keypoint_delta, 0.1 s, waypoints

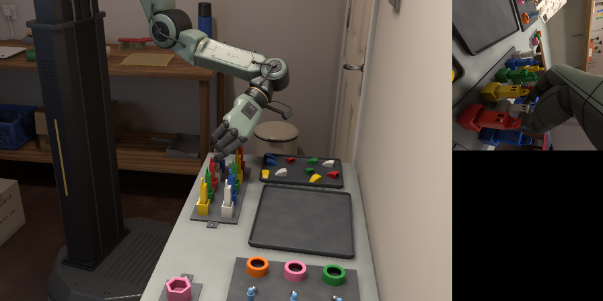R -18 538 1124, -63 77 6, -17 -6 -98, 5, tips 20 40 148, 22 74 150, 8 54 75, -13 51 67. Base. Camera 617, 0 42 91, 100 -1 0

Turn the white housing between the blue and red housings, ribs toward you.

R500499500501501504499500495t500497500i500502500m500499501r500499501 B500500500
